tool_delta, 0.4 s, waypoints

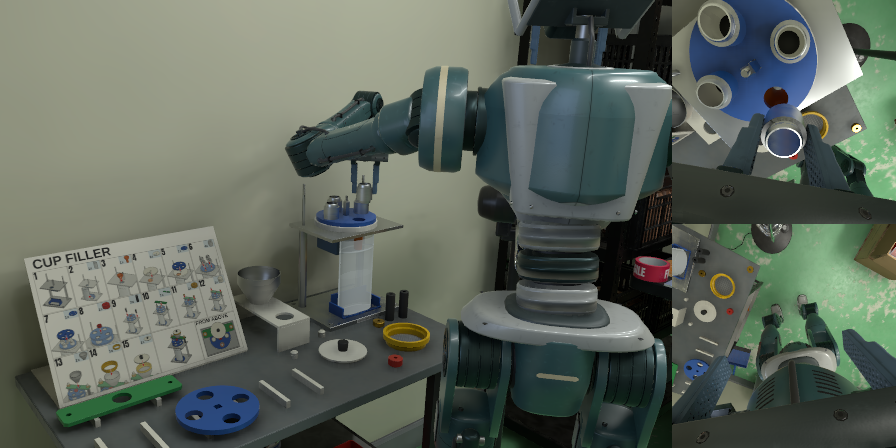R 454 31 1341, 0 100 0, 98 0 -19, 110. L 82 364 1610, 1 100 0, 99 -1 -10, 39. Base. Camera 705, 1 27 96, 100 -3 0

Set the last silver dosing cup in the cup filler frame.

R500500500 L504488496500500499495 B500500500
